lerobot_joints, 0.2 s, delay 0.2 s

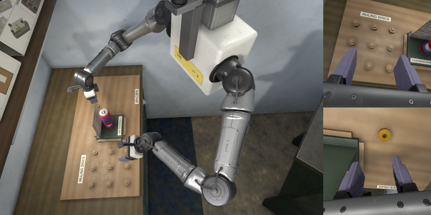R joints 29 40 -38 94 48 -95 -137, 498 -311 1005, 0 0 -100, -20 -98 0, 50. L joints 59 44 -93 118 12 -52 -111, 500 106 1087, 67 -37 -64, -49 -87 0, 66. Torso joints 562. Base. Camera 528 494 2068, -27 -43 -86, -85 53 -1
{"right_j1.pos": 29.3, "right_j2.pos": 40.2, "right_j3.pos": -38.5, "right_j4.pos": 94.1, "right_j5.pos": 48.4, "right_j6.pos": -94.9, "right_j7.pos": -137.1, "right_grip.pos": 53, "left_j1.pos": 59.5, "left_j2.pos": 44.4, "left_j3.pos": -92.9, "left_j4.pos": 118.4, "left_j5.pos": 12.3, "left_j6.pos": -52.0, "left_j7.pos": -111.3, "left_grip.pos": 70, "t1.pos": 562.5, "forward.pos": 0.0, "left.pos": 0.0, "turn_left.pos": 0.0}

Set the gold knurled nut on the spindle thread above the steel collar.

{"right_j1.pos": 26.5, "right_j2.pos": 37.3, "right_j3.pos": -39.5, "right_j4.pos": 82.4, "right_j5.pos": 44.6, "right_j6.pos": -84.7, "right_j7.pos": -136.6, "right_grip.pos": 53, "left_j1.pos": 59.5, "left_j2.pos": 44.4, "left_j3.pos": -92.9, "left_j4.pos": 118.4, "left_j5.pos": 12.3, "left_j6.pos": -52.0, "left_j7.pos": -111.3, "left_grip.pos": 70, "t1.pos": 562.5, "forward.pos": 0.0, "left.pos": 0.2, "turn_left.pos": 0.0}
